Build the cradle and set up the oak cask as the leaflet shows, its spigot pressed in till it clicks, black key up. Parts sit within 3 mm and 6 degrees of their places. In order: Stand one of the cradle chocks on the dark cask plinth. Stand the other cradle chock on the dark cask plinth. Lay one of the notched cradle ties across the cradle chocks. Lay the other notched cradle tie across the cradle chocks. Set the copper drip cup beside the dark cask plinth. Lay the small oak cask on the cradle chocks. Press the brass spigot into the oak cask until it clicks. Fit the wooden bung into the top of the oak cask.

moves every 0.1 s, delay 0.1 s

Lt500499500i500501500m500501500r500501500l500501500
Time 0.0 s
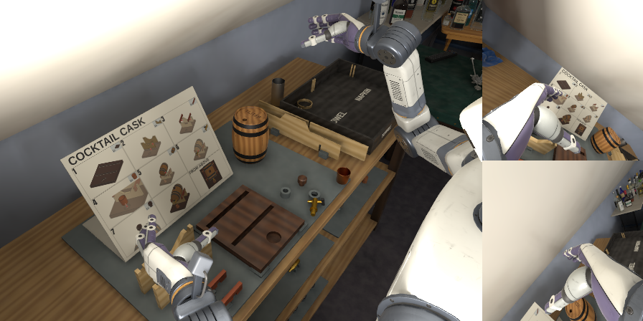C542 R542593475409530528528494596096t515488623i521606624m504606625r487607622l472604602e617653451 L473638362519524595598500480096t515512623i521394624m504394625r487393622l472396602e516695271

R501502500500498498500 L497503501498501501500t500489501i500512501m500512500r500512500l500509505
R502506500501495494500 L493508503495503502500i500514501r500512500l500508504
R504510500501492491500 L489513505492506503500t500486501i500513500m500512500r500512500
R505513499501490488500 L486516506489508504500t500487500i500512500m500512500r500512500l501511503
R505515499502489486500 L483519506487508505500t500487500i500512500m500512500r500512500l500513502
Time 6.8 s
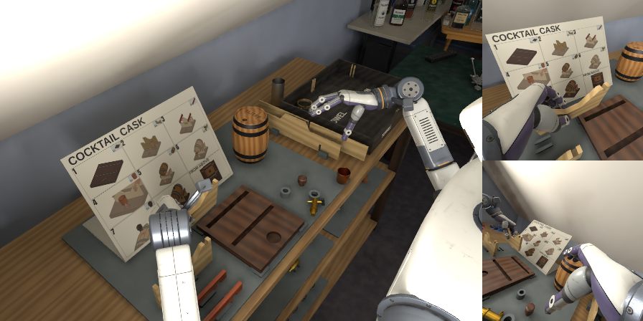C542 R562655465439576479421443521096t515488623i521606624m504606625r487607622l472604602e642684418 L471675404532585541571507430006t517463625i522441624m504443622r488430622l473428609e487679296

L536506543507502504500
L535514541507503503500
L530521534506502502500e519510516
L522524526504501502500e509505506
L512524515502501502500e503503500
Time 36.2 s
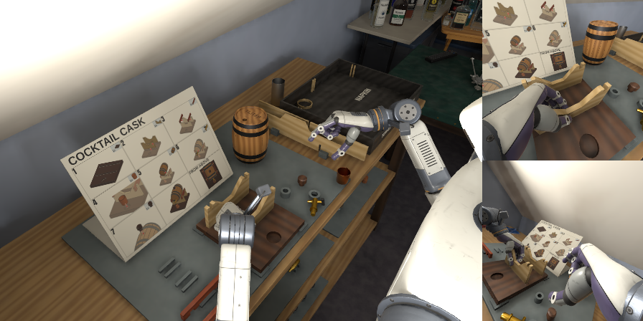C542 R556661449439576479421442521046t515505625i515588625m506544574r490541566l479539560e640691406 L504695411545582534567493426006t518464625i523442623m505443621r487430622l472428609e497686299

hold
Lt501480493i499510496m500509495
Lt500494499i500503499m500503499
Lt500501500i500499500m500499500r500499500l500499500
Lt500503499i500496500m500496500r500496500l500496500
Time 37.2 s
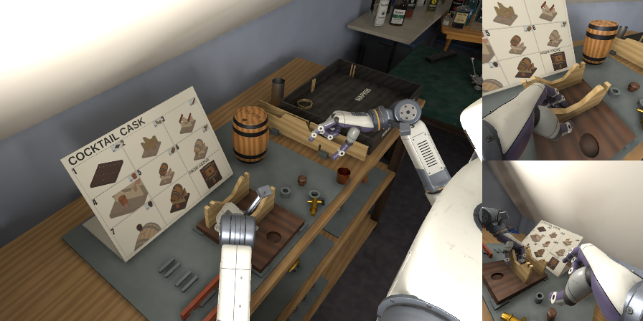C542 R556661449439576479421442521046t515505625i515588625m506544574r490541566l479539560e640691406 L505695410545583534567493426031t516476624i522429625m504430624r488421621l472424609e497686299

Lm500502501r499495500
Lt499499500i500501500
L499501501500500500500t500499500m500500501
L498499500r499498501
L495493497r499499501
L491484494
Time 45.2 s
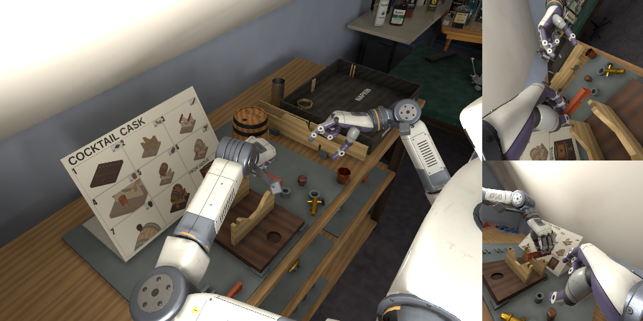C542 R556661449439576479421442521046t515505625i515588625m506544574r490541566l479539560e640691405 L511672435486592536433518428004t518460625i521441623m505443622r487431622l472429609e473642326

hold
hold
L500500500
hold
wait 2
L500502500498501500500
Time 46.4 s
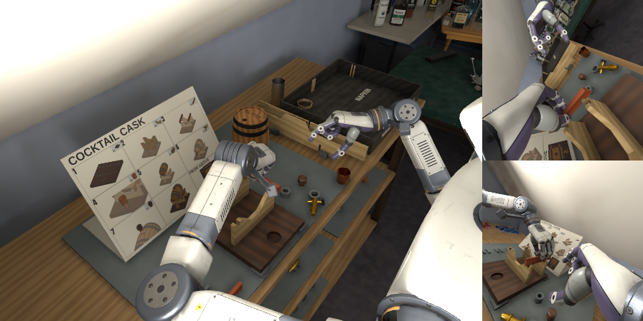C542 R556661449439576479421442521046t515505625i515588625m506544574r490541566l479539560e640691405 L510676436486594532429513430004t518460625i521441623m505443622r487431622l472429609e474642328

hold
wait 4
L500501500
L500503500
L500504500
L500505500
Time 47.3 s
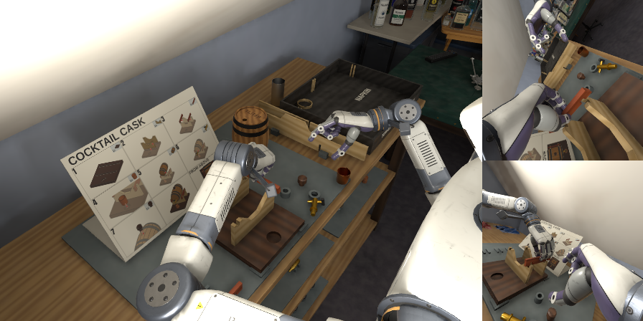C542 R556661449439576479421442521046t515505625i515588625m506544574r490541566l479539560e640691405 L510677436485594532429513430004t518460625i521441623m505443622r487431622l472429609e474642328

L500506500
L500506500
L500505500
L500504500
L500502499500500501500
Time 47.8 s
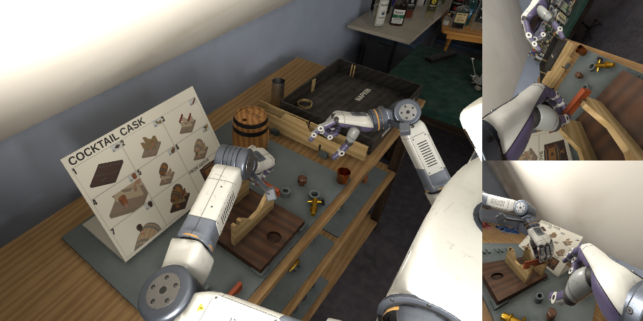C542 R556661449439576479421442521046t515505625i515588625m506544574r490541566l479539560e640691405 L510680436485594532429513430004t518460625i521441623m505443622r487431622l472429609e474644328

L498501498498500502500
L499501499494500505500
L501502501489500508500
L502503503487499510500
L502504503488499510500
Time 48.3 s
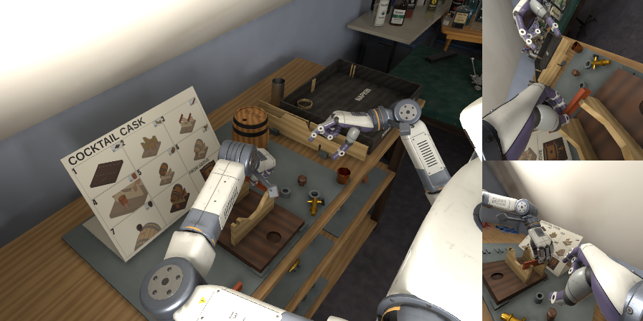C542 R556661449439576479421442521046t515505625i515588625m506544574r490541566l479539560e640691405 L510680435477595522429500430004t518460625i521441623m505443621r487431622l472429609e476639334

L502505503492500507500
L501505501
L501504500
hold
hold
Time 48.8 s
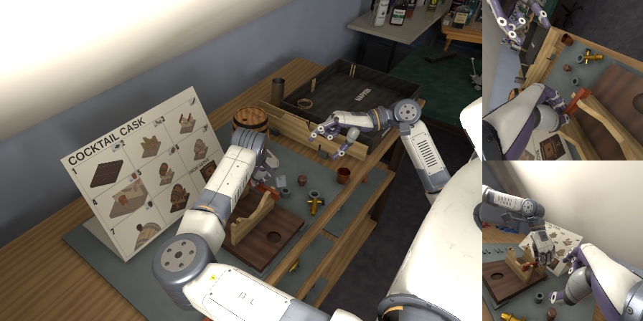C542 R556661449439576479421442521046t515505625i515588625m506544574r490541566l479539560e640691405 L510682436469594514430487430004t518460625i521441623m505443621r487431622l472429609e479636338

hold
Lt500485495i500506498m500506498
Lt500499500i500500501m500501500
Lt500502500i500498500m500498500r500498500l500498500
Lt500504499i500496500m500496500r500495500l500495500
Lt499513499i500490500m500490501r500492500l500492500
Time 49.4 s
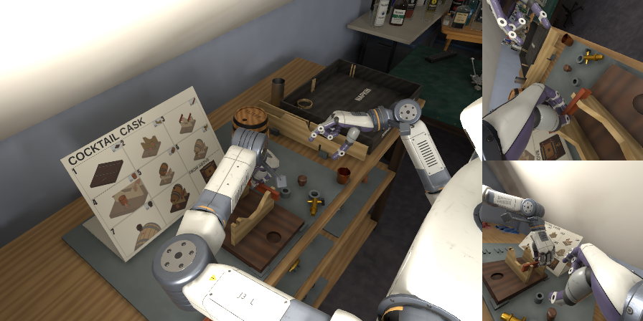C542 R556661449439576479421442521046t515505625i515588625m506544574r490541566l479539560e640691405 L511682436470594514430487430008t518463625i521439624m505441622r487430622l472428609e479637338

L500499500t498514499i500488501m499488503r500497500l500497500e499495501
L502492499t498509500i500493502m499493503r500503500l500502500
L505483497500499500500i500501501m499499502r500506500l500507500
L507474492498497501500t499499500
L507468487496493501500t499499500
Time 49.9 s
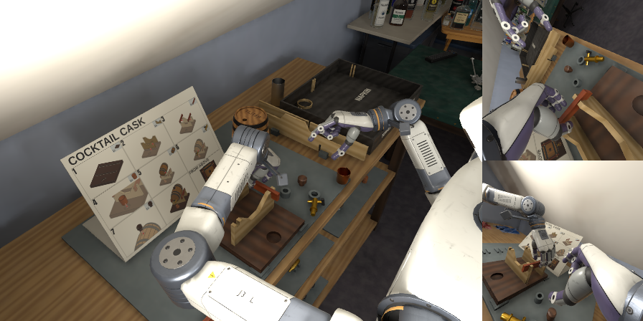C542 R556661449439576479421442521046t515505625i515588625m506544574r490541566l479539560e640691405 L512678435469594513430487429030t516476624i521430625m504431625r487430622l472427609e477632338

L506467482494489501500
L504469478492485502500
L501474477492483503500
L500478477492482503500
L498484479493482503500
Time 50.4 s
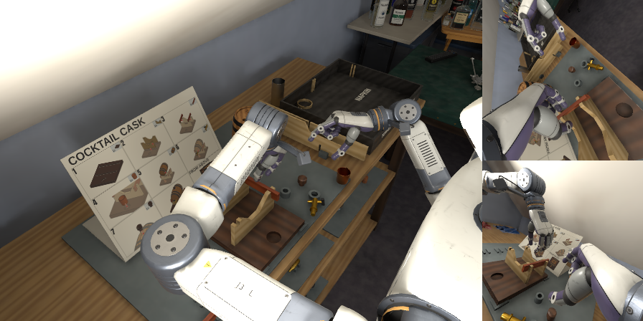C542 R556661449439576479421442521046t515505625i515588625m506544574r490541566l479539560e640691405 L513663424465593494449476417028t515475624i521432625m504432625r487431622l472429609e476621338

L497487480494482503500
L496491481496481504500e498485498
L495494481497481504500e498485497
L494498480497482504500
L494500480498482504500
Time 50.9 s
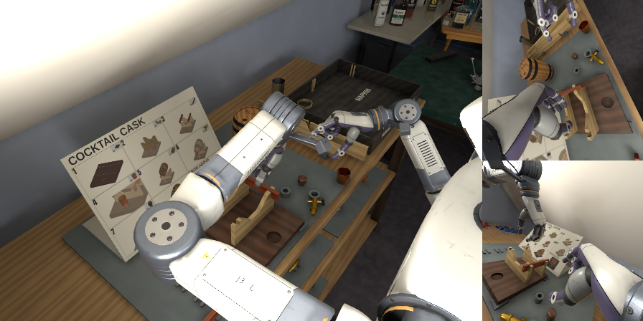C542 R556661449439576479421442521046t515505625i515588625m506544574r490541566l479539560e640692406 L511658413465590475481467408028t515475624i521432625m504432625r487431622l472429609e474614336

L492502479499481504500
L491505477500481505500
L490508475501481505500
L490511474502482505500
L488514472503482505500
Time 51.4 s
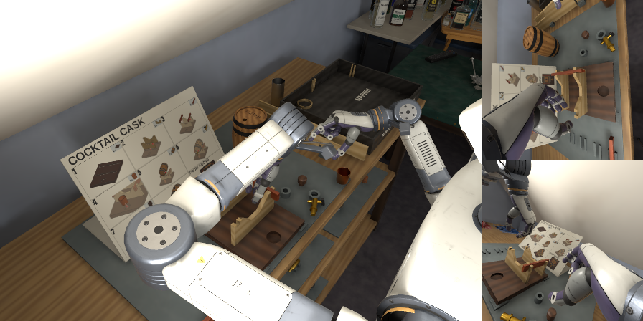C542 R556661449439576479421442521046t515505625i515588625m506544574r490541566l479539560e640691406 L507660400468588464515468407028t515475624i521432625m504432625r487431622l472429609e471614331

L488515471504482505500
L487518469504482505500e490504482
L487521467505482505500e491496481
L487524466506483505500e489496477
L486526465507483505500e490495477
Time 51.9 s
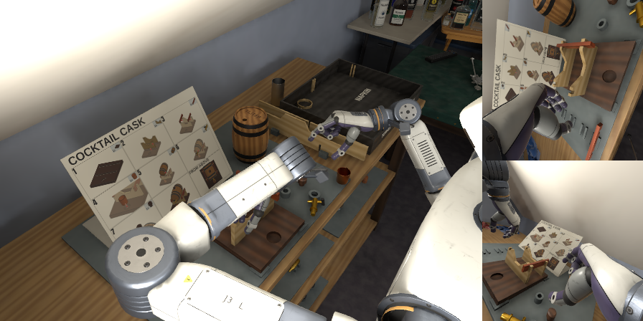C542 R556661449439576479421442521046t515505625i515588625m506544574r490541566l479539560e640691405 L500669384472588462547478414028t515475624i521432625m504432625r487431622l472429609e466615321

L486529465508483504500e491502477
Re500498499 L486531464508483504500e492512476
L487534465508485504500e493521476
L488532469508487504500
L490527475507490503500
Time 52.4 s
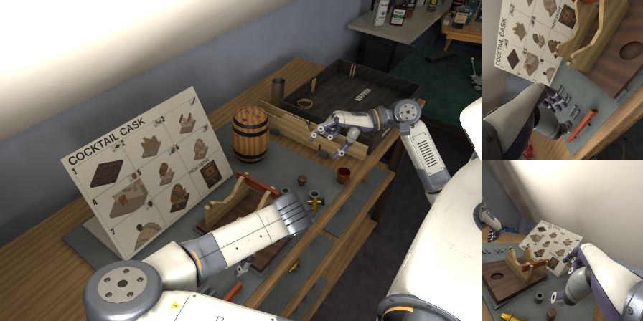C542 R556661449439576479421442521046t515505625i515588625m506544574r490541566l479539560e640691406 L493685367476592468570494429028t515475624i521432625m504432625r487431622l472429609e462621309

L493521480505492502500
L496511489
L499504496500498501500
hold
hold
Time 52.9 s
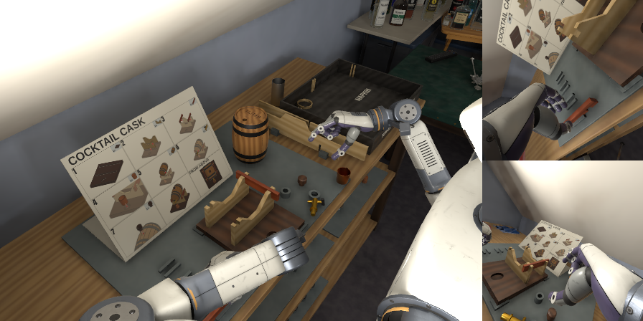C542 R556661449439576479421442521046t515505625i515588625m506544574r490541566l479539560e640691406 L490692360476593471577500436028t515475624i521432625m504432625r487431622l472429609e461626305

hold
hold
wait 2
L497510497
L494520494
L493523493
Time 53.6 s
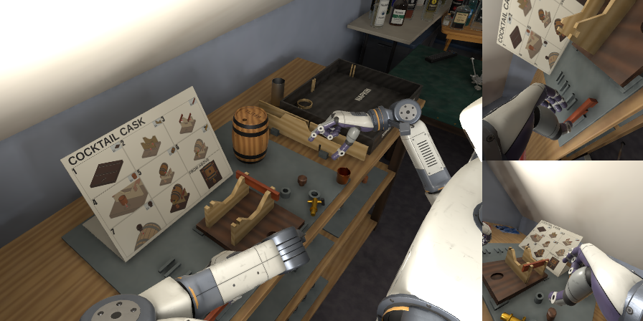C542 R556661449439576479421442521046t515505625i515588625m506544574r490541566l479539560e640691406 L490695359476593471577500436028t515475624i521432625m504432625r487431622l472429609e461628303

L495517494501500500500e500505494
L498510496
hold
L500501500
hold
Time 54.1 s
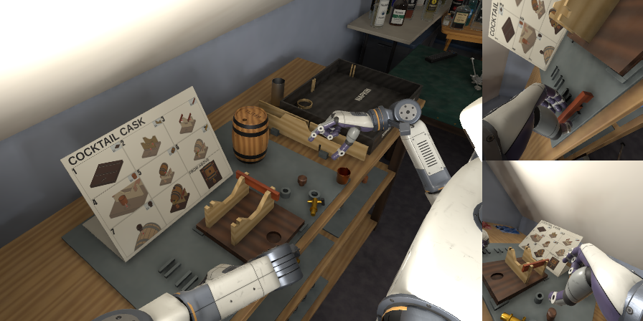C542 R556661449439576479421442521046t515505625i515588625m506544574r490541566l479539560e640691405 L488701357476593472577501436028t515475624i521432625m504432625r487431622l472429609e461629301

hold
Lt501484500i500507501m500508501
Lt502480497i500513497m500513495
Lt503479496i500514496m500514494
Lt503483495i499514495m501513493
Lt504472489i499514494m501512493
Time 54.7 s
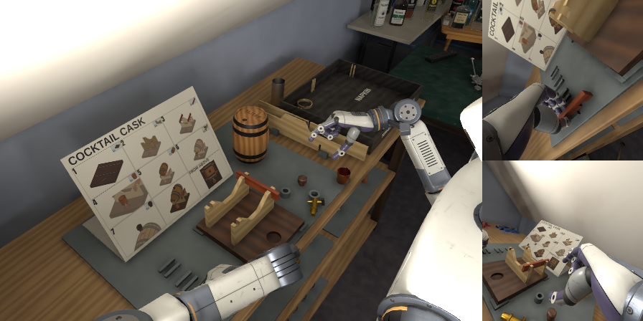C542 R556661449439576479421442521046t515505625i515588625m506544574r490541566l479539560e640691405 L488701357476593472577501436008t516465625i522439625m504443622r487431622l472429609e461629301

Lt504471488m501512492
Lm500512492
hold
hold
L500491501
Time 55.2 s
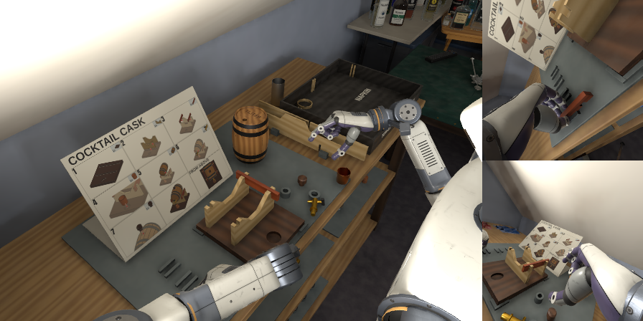C542 R556661449439576479421442521046t515505625i515588625m506544574r490541566l479539560e640691405 L488701357476593471577500436007t516464625i522439624m502446620r487431622l472429609e461629301

L500481502499501499500
L499477507497505497500
L499479511494509495500
L499485515492512493500
L499489517491514492500
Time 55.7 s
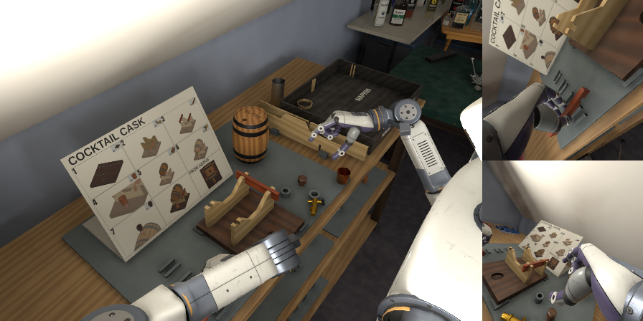C542 R556661449439576479421442521046t515505625i515588625m506544574r490541566l479539560e640691405 L488692360478592468571493430003t518463625i522443623m502447619r487431622l472429609e460622301

L499491518491516491500
L500491518492516491500e500485504
L500491518493517491500
L500492518494517491500
L500492518496517491500
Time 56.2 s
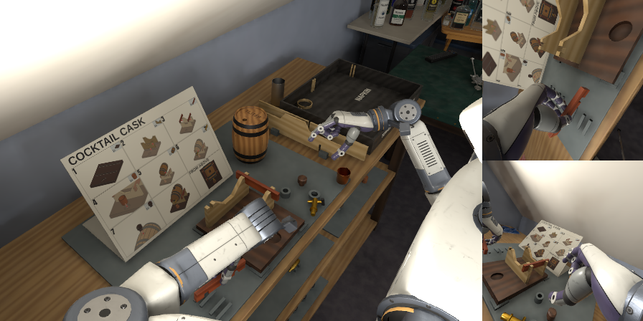C542 R556661449439576479421442521046t515505625i515588625m506544574r490541566l479539560e640691406 L488688369482590460546471416003t519463625i522443623m502448619r487431622l472429609e460616303

L500491518498518492500
L500491517499518492500
L499491517500518492500
L499491517501518492500
L499490518503518492500
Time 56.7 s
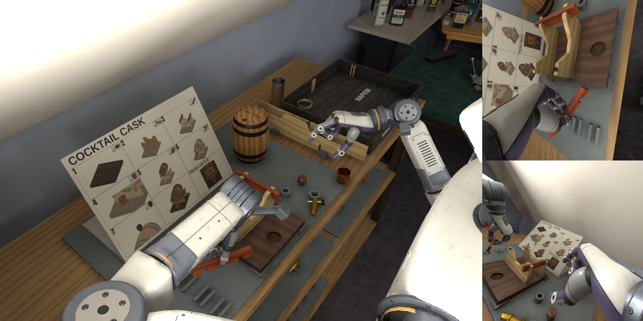C542 R556661449439576479421442521046t515505625i515588625m506544574r490541566l479539560e640691406 L488683379482591463509464407003t519463625i522443623m502448619r487431622l472429609e460614302

L500491517504518493500e500499499
L500491517505518494500
L500491517507518494500
L500491516508517494500
L499490516509517495500
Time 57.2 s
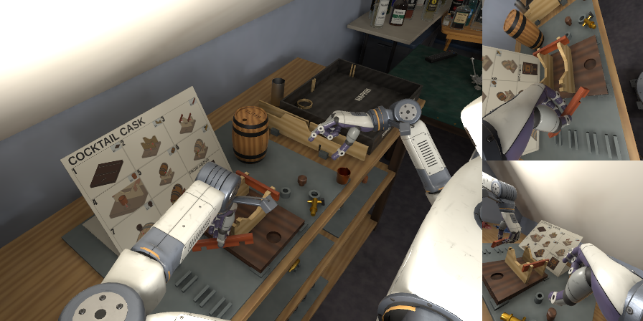C542 R556661449439576479421442521046t515505625i515588625m506544574r490541566l479539560e640691405 L488678388483596476478473406003t519463625i522443623m502448619r487431622l472429609e460615301

L499490516511517496500
L499491516512516497500
L500491516513515498500
L500491516514514499500
L500491516515513500500
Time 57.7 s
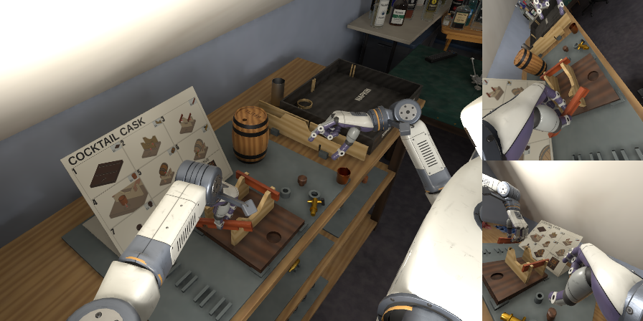C542 R556661449439576479421442521046t515505625i515588625m506544574r490541566l479539560e640691405 L488674398485599500450493414003t519463625i522443623m502448619r487431622l472429609e459620299

L500492515516512501500
L499493515516511501500
L499496513515509501500
L500500511512507502500
L500508508508505501500e501510499
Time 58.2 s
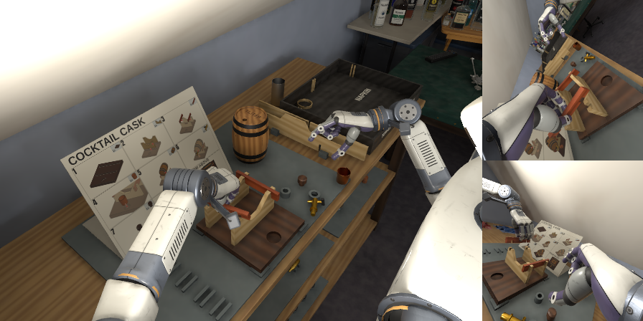C542 R556661449439576479421442521046t515505625i515588625m506544574r490541566l479539560e640691405 L488670406487595530434514426003t519463625i522443623m502448619r487431622l472429609e460627296

L500513505505503500500
L500512501502501500500
L500504500
hold
hold
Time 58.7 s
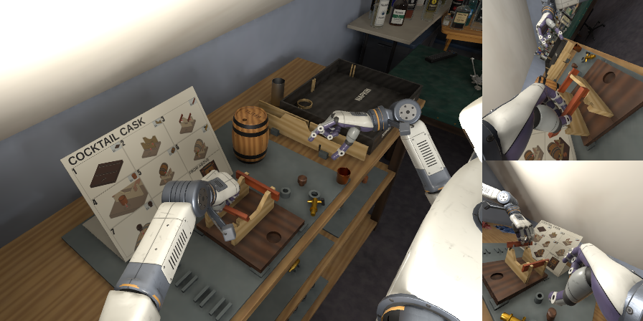C542 R556661449439576479421442521046t515505625i515588625m506544574r490541566l479539560e640691406 L488674408487593536432518429003t519463625i522443623m502448619r487431622l472429609e460630296

hold
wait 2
L500501500499501501500
L501502501498503502500
L501503502496505503500
L500503502495506503500
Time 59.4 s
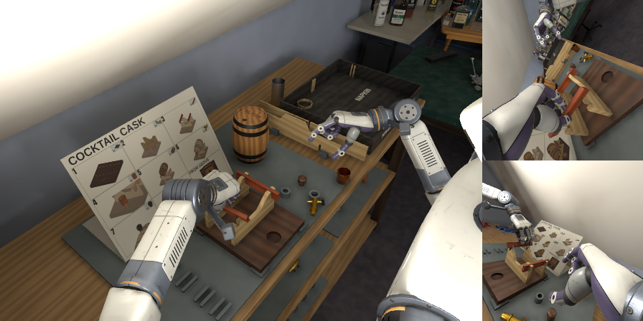C542 R556661449439576479421442521046t515505625i515588625m506544574r490541566l479539560e640691405 L488675408486593533429514431003t519463625i522443623m502448619r487431622l472429609e460629298

L500503502494506503500
L500503501495506503500
L501503501496505503500
L501502501497503502500
L501501501498502501500
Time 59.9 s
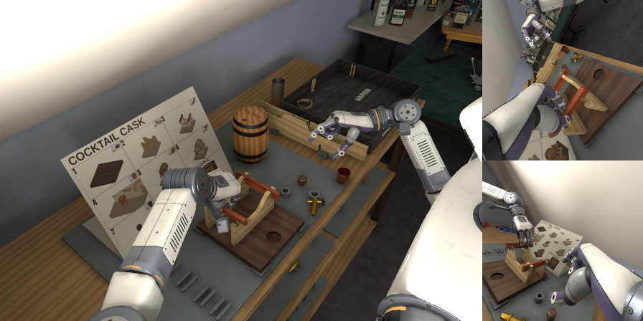C542 R556661449439576479421442521046t515505625i515588625m506544574r490541566l479539560e640691405 L489676409484595527422505438003t519463625i522443623m502448619r487431622l472429609e461628303

L499500500
hold
hold
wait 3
L501501500
L501503500500500501500
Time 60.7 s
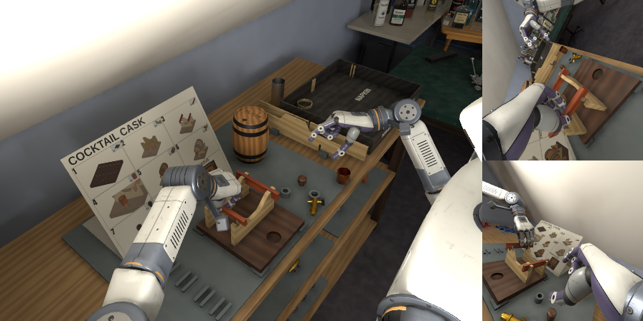C542 R556661449439576479421442521046t515505625i515588625m506544574r490541566l479539560e640691405 L488676409484595527422504438003t519463625i522443623m502448619r487431622l472429609e461628303

L501505500
L500505500
L500506500
L500506500
L500505500
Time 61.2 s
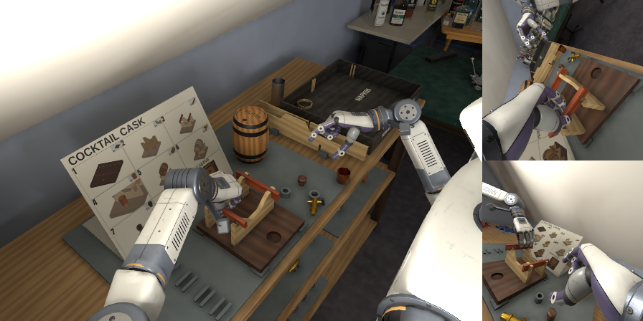C542 R556661449439576479421442521046t515505625i515588625m506544574r490541566l479539560e640691405 L489679409483595527422504438003t519463625i522443623m502448619r487431622l472429609e461629303

L500504500
L499502499499500501500
L498501498497500502500
L499502499494500504500
L501502501489500508500e502482520
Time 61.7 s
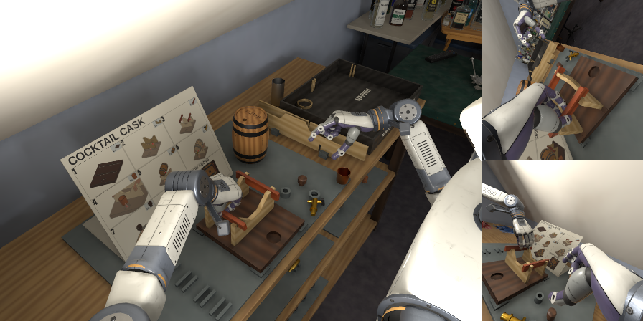C542 R556661449439576479421442521046t515505625i515588625m506544574r490541566l479539560e640691405 L488680408482595524421501438003t519463625i522442623m502448619r487431622l472429609e461628305

L502504503487500510500
L502504504488500510500
L502505502492500507500
L501505501
L501504500
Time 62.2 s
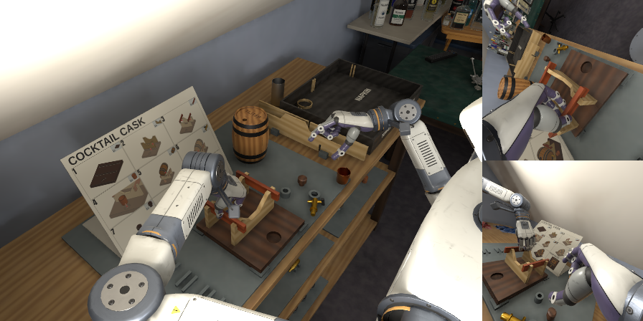C542 R556661449439576479421442521046t515505625i515588625m506544574r490541566l479539560e640691406 L488682409468594507423478440003t519463625i522442623m502448619r487431622l472429609e464622315

L501502500500500500500
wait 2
Ri500501500m500500501
Rt500496501i502505501m500500512r500499505l500500501
Rt500490500i504509501m499511533r499499523l501498514
Rt500486499i505511500m498541547r497523548l499510538
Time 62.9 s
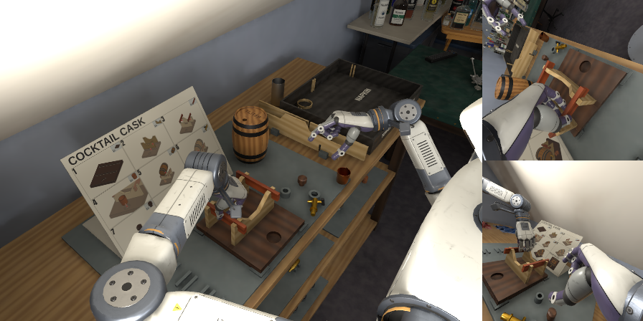C542 R556661449439576479421442521050t515502625i516592626m506543582r490539570l479538561e640691406 L488683409467594507423478440003t519463625i522443623m502448619r487431622l472429609e464622315

Rt500487498i504512498m498555538r497556549l494542546
Rm499544516r499558530l492564527
Rm500523501r500539507
Rm500512499r501517498l499524494
Rm500508500r500511498l500509495
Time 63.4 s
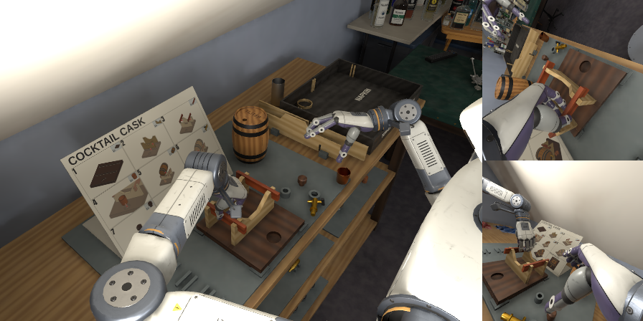C542 R556661449439576479421442521096t515488623i521604625m504600625r488598623l472598606e640691406 L488683409467594507423478440003t519463625i522443623m502448619r487431622l472429609e464622315

hold
Rt500502501i500499501m500499500r500501500l500503498 Lt501474489i499510496
R502502501502499499500t500517502i500488501m500488500r500488500l500493504 Lt500487496i500505499m501504498
R505506501506499497500t500516501i500487501 Lt500501500i500499500m500499500
R509510501511499496500i501488500m500488500r500489500 Lt500502500i500498500m500498500r500497500l500497500
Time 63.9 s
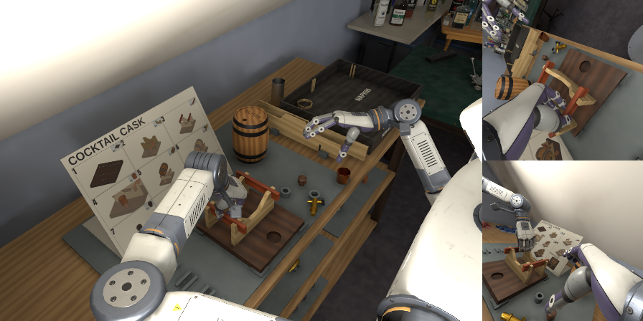C542 R556662449440577480420443519088t515495624i520597626m504599625r488599622l472600604e641691406 L488683409468594507423478440004t519464625i522442623m502448619r487431622l472429609e464622315

R511512501514499495500t500505500i501491500m500489500r500490500l501492503 Lt500504500i500496500m499495501r500495500l500495500
R513514502516498494500i500496500m500495500r500495500l501491503 Lt499511499i500490501m499489503r500494500l500493500
R514514502517497493500t499501498i500497500m500495500r500495500 Lt497511499i500488502m500488504r501498500l500498500
R514516502517496493500t500499500i500498500m500498500l500497501 L501495500t497507499i499493502m500491504r501504500l500503500
R514516502517495492500t500510500i500492499m500494499e511497494 L504486499t498501500i499500501m502495503r501506500l500506500
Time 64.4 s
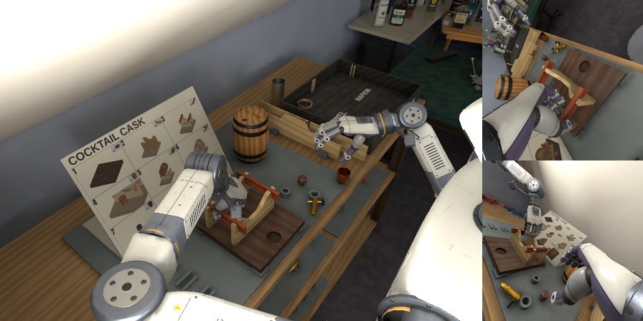C542 R563669451449586500414449501066t515505625i521586626m504587625r488587622l473588609e648690402 L489683409468594507423478440027t517475625i522431625m502436622r487425622l472424609e464622315

R514515502516495492500t500503500i500499500m500499500 L506476494t499499500
R514515502516494493500t501514499i500495500m500497500 L505469487t499499500i500502500m502498501
R514516502516494493500t500498499i500504500m500502500 L501467477e494480480
R514515502516493492500 L496468468
R513515502516493492500m500502500 L493474466
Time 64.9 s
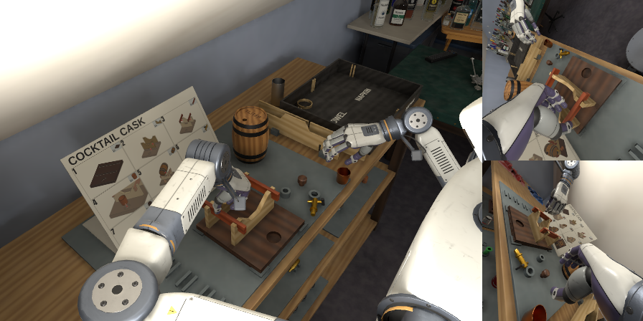C542 R571677453459589521409463480056t515513624i521583625m504584625r488586622l473588609e654688399 L490669402467594507423478440028t515475624i521432625m504432625r487431622l472429609e461614307

R513515502516492492500t500497500 L493478471
R513516502515492492500 L496486482
R514516503515492492500 L498494493
R514516503514492492500 L500500499
R512514502512492493500
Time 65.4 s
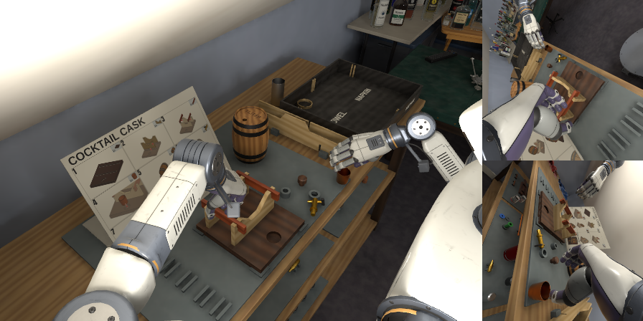C542 R578685454468586541410485459062t515508624i521585625m504585625r488586622l473588609e661685395 L488662392468594507423478440028t515475624i521432625m504432625r487431622l472429609e460612299

R510511502510493494500
R508509501508494495500
R505506501505496497500
hold
hold
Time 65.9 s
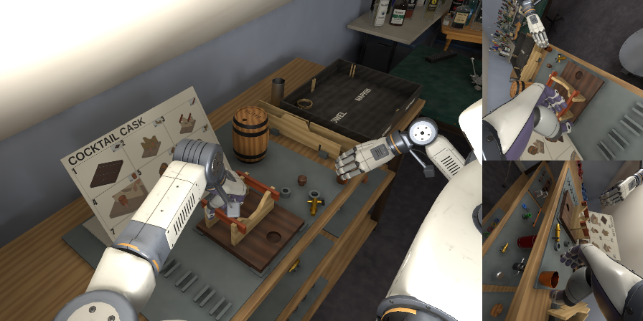C542 R582690455470582549414500449062t515508624i521585625m504585625r488586622l473588609e664684393 L488662392468594507423478440028t515475624i521432625m504432625r487431622l472429609e460612299

hold
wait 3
R497507504
R495513508
R493518510e491504500
R493517510500501500500
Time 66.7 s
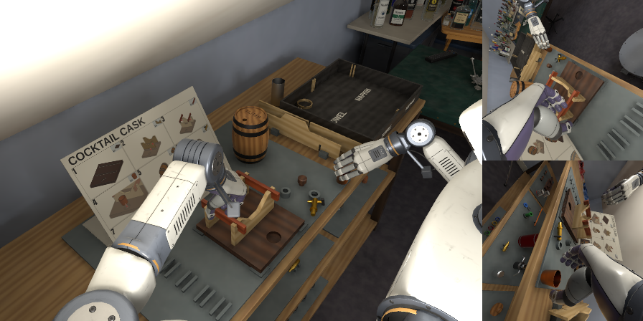C542 R581693458470582549414500449062t515508624i521585625m504585625r488586622l473588609e663684394 L488662392468594507423478440028t515475624i521432625m504432625r487431622l472429609e460611299

R494515508
R497511506
R499506504
hold
R500500500
